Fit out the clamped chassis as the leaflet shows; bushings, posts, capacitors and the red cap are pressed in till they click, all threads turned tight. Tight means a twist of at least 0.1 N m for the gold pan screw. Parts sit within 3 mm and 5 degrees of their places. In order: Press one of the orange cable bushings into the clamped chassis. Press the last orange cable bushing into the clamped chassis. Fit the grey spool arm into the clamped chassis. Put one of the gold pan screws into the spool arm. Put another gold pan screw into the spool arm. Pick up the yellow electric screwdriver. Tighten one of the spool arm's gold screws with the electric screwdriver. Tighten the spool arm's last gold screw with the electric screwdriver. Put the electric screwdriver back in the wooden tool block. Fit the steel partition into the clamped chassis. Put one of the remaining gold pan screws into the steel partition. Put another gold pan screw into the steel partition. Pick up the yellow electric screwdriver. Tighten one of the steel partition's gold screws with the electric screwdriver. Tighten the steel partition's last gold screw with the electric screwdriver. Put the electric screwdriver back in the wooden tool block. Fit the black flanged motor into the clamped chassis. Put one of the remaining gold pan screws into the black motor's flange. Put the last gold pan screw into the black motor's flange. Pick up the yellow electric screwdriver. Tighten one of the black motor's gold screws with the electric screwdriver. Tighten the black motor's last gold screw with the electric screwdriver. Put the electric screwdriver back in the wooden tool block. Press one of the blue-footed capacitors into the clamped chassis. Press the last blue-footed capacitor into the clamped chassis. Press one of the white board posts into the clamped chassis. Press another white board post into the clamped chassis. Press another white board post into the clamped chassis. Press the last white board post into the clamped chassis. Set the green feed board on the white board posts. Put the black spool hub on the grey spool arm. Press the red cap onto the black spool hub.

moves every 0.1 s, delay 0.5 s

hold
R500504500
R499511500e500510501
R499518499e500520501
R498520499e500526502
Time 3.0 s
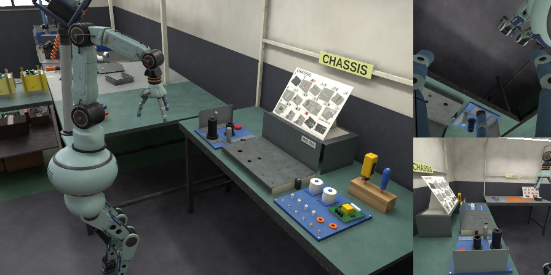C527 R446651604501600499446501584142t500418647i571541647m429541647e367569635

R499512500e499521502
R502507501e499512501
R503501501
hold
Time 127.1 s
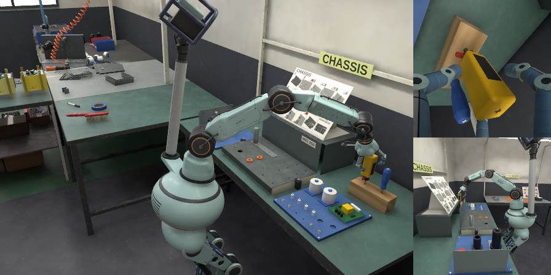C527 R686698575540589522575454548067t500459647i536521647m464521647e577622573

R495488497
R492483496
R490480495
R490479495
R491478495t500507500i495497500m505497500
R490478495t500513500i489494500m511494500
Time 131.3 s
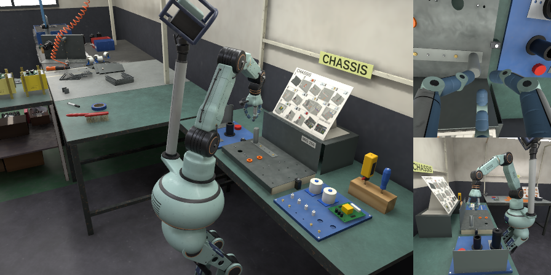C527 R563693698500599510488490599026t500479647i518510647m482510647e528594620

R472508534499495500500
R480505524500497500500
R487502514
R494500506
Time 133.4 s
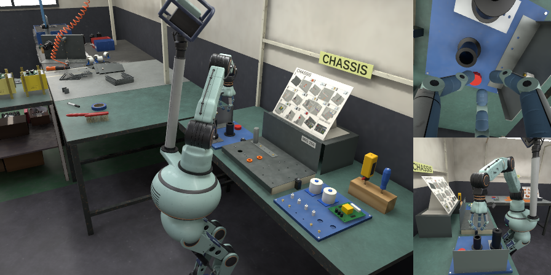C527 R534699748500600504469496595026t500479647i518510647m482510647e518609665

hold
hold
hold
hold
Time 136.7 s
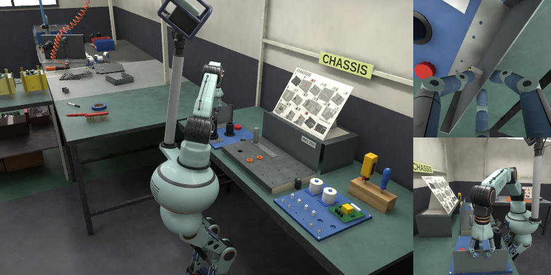C527 R518711772500600501455499589026t500479647i518510647m482510647e509630687

Rt500505500i495497500m505497500
Rt500505500i494497500m505497500
Rt500505500i494497500m505497500
Rt500500499i495497499m505497499
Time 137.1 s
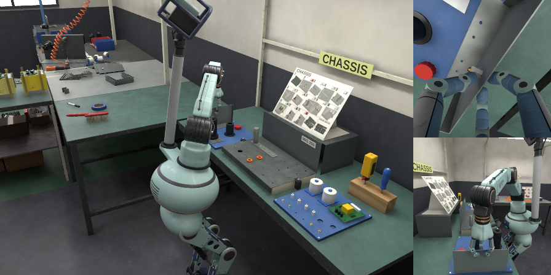C527 R518711772500600501455499589016t500484647i513508647m486508647e509630687

Rt500516490i480488485m520488485
Rt500531477i465479463m535479464
Rt500539466i458476443m542476444
Ri459477445m541477446
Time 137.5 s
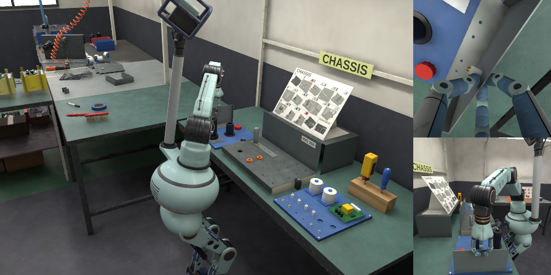C527 R518711772500600501455499589003t500489647i507505648m492505648e509629687

Ri459476445
Rt500537468
hold
hold
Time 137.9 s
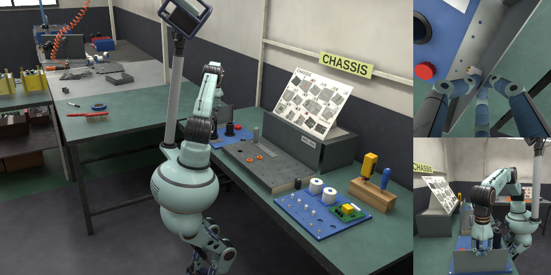C527 R518711772500600501455499589000t500491646i504503646m495503646e509630687

hold
hold
R500498499
hold
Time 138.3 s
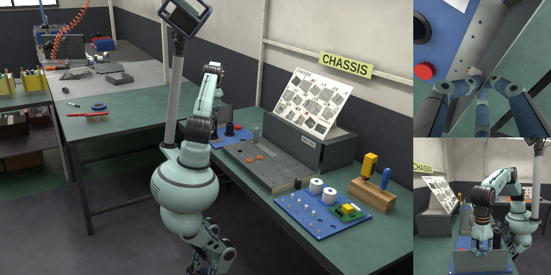C527 R518711772500600501455499589000t500492645i504503646m495503645e509630687

hold
R499498500
hold
R500497500
R500493499
R500486499
R499473499500501500500
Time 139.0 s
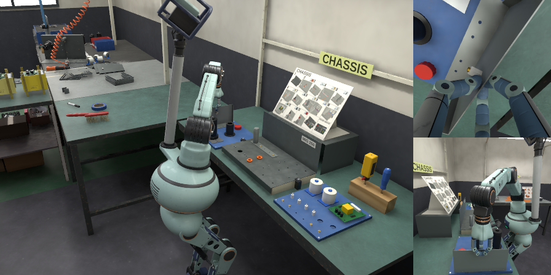C527 R518711772500600501455499589000t500492645i504503646m495503645e509629687

R499461497499502500500
R500453492499503500500
R502450484500504500500
R506453476500505500500
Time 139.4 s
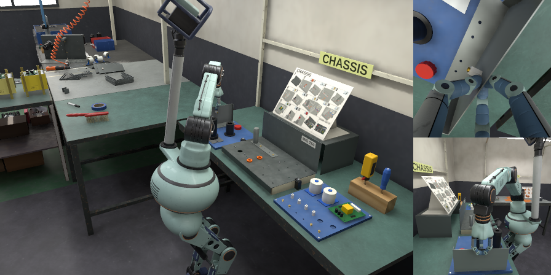C527 R518708772500600501455499589000t500492645i504503646m495503645e509628686

R509458468499505500500
R512464462499504500500
R515470458499503500500
R517476456499503500500
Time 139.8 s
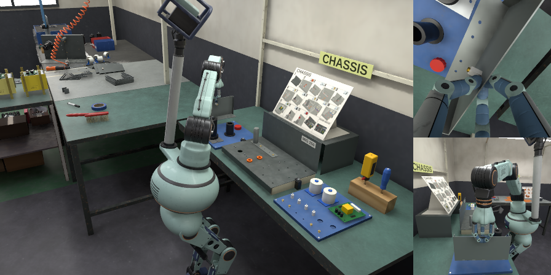C527 R518690768500600501459499591000t500492645i504503646m495503645e509620681

R518481454499503500500
R520486453499502500500
R520488452
R521492451499501500500
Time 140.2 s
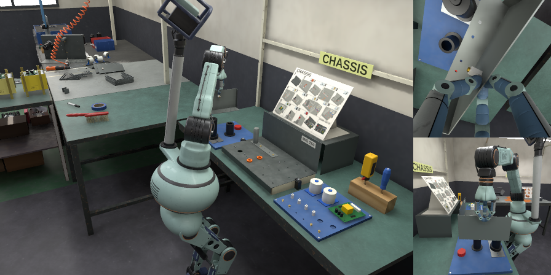C527 R524673750500600501465499594000t500492645i504503646m495503645e511603666

R522495451
R522498452
R522500453
R523501453
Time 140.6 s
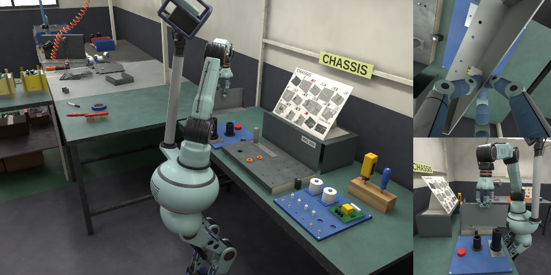C527 R532668732500600501468499595000t500492645i504503646m495503645e513591648

R524503453499499500500
R524505454499498500500
R524507454499498499500
R524509454499498499500m540476447
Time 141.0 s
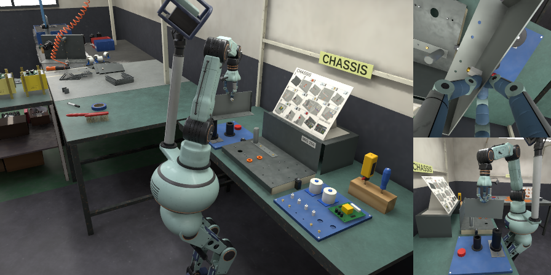C527 R543668709500600501468499595000t500492645i504503646m495503645e513584631

R525510455499498500500
R525511456499498500500
R526512457499498499500
R527514458499497499500
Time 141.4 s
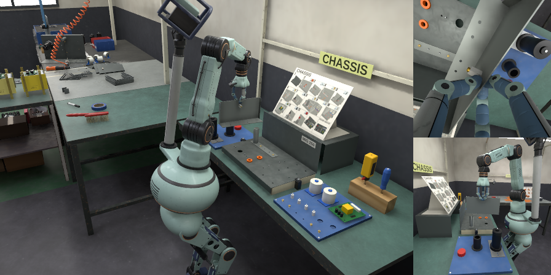C527 R552670691500600501466499594000t500492645i504503646m495503645e510581619

R527515458499497500500
R528517459500497500500
R528519460500496499500
R529521462499496499500
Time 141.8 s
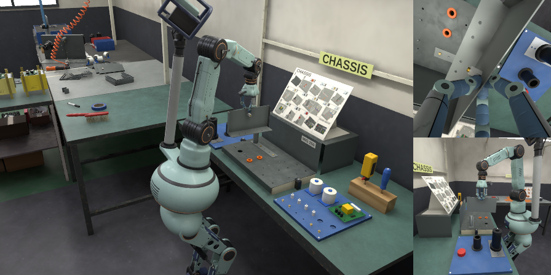C527 R563676671500600501463499593000t500492645i504503646m495503645e507579613

R529522464499497499500
R525523471499497500500
R520523478
R512519489499499499500
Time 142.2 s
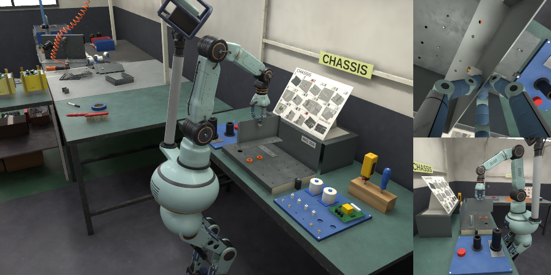C527 R575684653500600501459499591000t500492645i504503646m495503645e509580613

R505514496
R500506500
hold
R500499500
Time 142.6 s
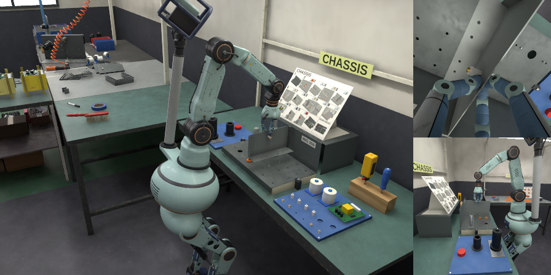C527 R586695639499600501455499589000t500492645i504503646m495503645e518582616

hold
hold
hold
R500499501
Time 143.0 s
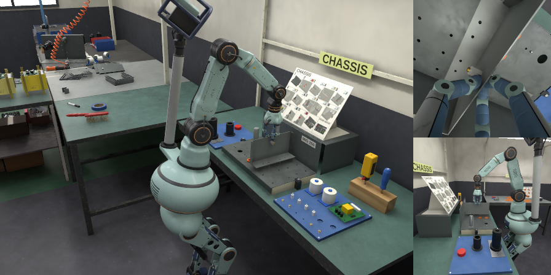C527 R586698639500600500455500589000t500492645i504503646m495503645e521583616

R500500501
hold
hold
hold
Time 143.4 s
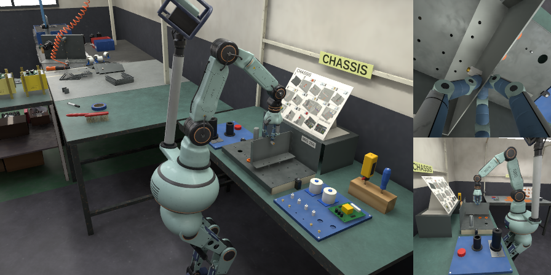C527 R587698639500600500455500589000t500492645i504503646m495503645e521583616

R501502500
R502505500501499501500
R501505500
R501503500
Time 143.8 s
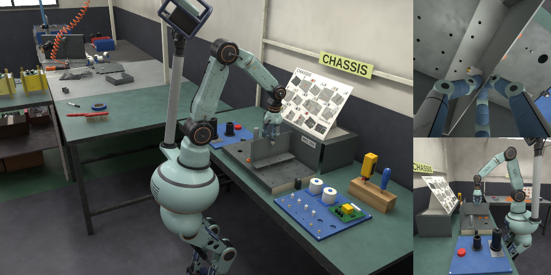C527 R587698639500600500455500589000t500492645i504503646m495503645e521583617

hold
hold
hold
R500499500
R499500500500500501500
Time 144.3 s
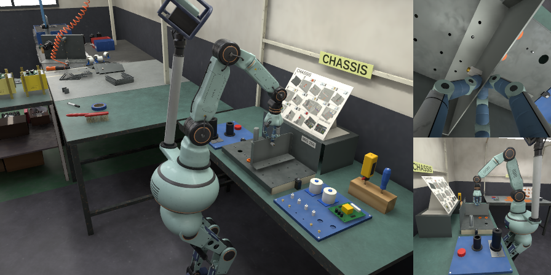C527 R587701639499600501454498589000t500492645i504503646m495503645e523584617

R499503500
R500506500
R500506500
R500505500t500530477i465479462m535480463
R500503500t500511494i486491490m514492490
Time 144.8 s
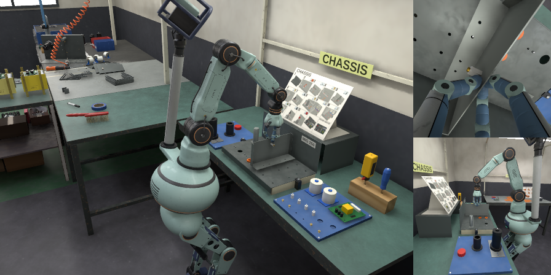C527 R587701639499600501454498589000t500492645i504503646m495503645e524584617

Rt500499500i501500500m499500500
Rt500497500i502501500m498501500
Rt500495500i504502500m496502500
Rt500489500i510505500m491505500
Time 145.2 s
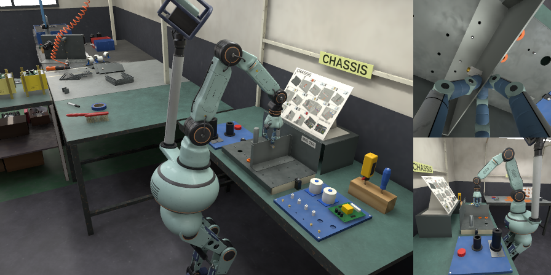C527 R587704639498600501454498589000t500492645i504503646m495503645e525585618

Rt500489501i510505500
Rt500495501m493504501
hold
Rt500502500
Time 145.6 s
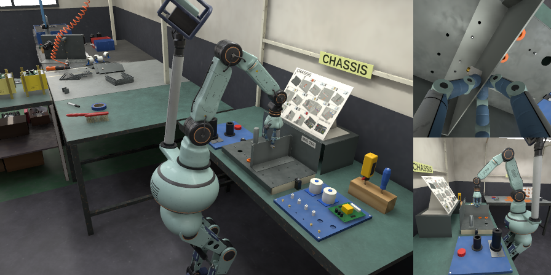C527 R587704639498600501454498589004t500488646i507505647m492505646e526585618

Rm499500500
hold
hold
R500494500
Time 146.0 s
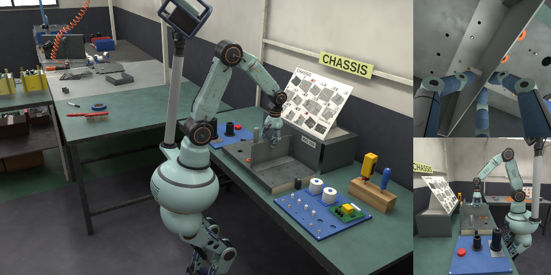C527 R587704639498600501454498589023t500479646i516510646m485509646e526585618

R500488500
R500483500
R500479500
R501477500
R502477499
R507484497
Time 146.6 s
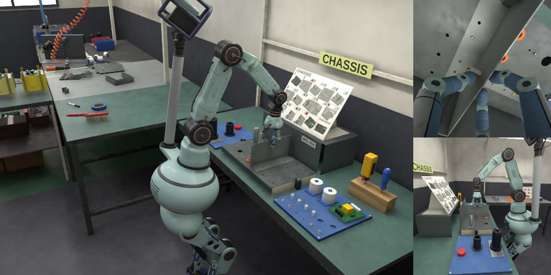C527 R587703639498600501454498589023t500481646i517510647m484510647e524584617

R510494495
R506506497
R498514501
R492514504
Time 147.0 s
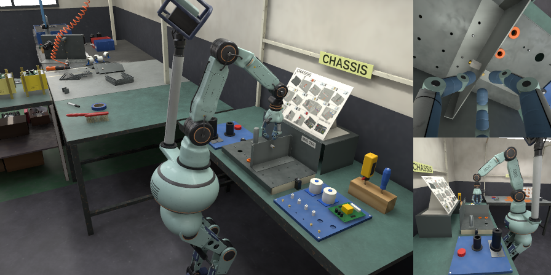C527 R588692639498600501454498589023t500481646i517510647m484510647e519582616

R491509504
R494504502
R498502501
hold
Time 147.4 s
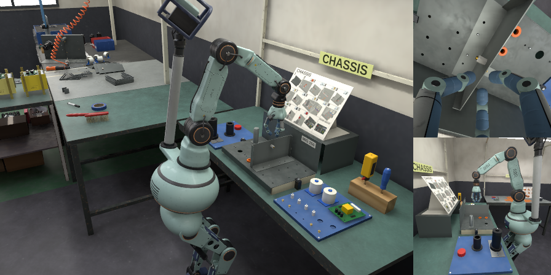C527 R590693638498600501454498589023t500481646i517510647m484510647e521583616

hold
Rm499500500
Rt500491503i507504503m492505503
Rt500471506i525514506m475515506
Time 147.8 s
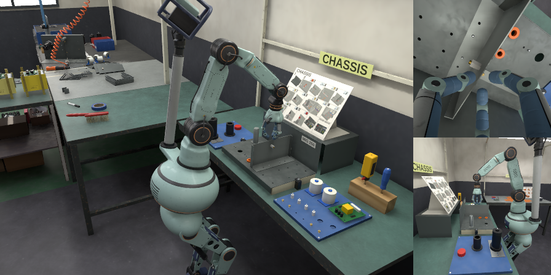C527 R587696639498600501454498589023t500481646i517510647m484510647e521583616

Rt500454504i543524503m457525503
Rt500449497i545526497m455526497
Rt500465494i532519494m467518494
Rt500482495
Rt500494498
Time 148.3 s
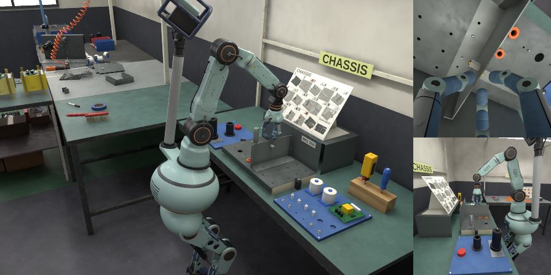C527 R587696639498600501454498589042t500470650i525514650m475515650e521583616

hold
hold
R500500496t500506501i496497500m505498500
R500500491501501500500t500513500i490494500m510495500
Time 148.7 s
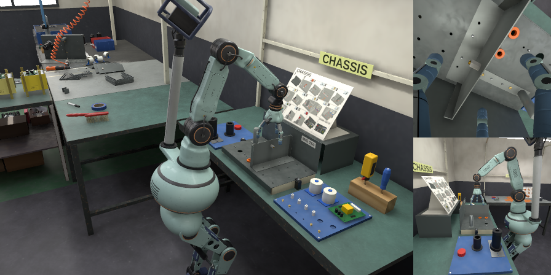C527 R587696639498600501454498589140t500422648i567539648m433539648e521583616

R501496482501503500500m510495500
R501491474500506500500t500509499i491495499m509495499
R500491466499510500500t500506499i491495499m509495499
R500494460499513500500t500505500i491495500m509495500
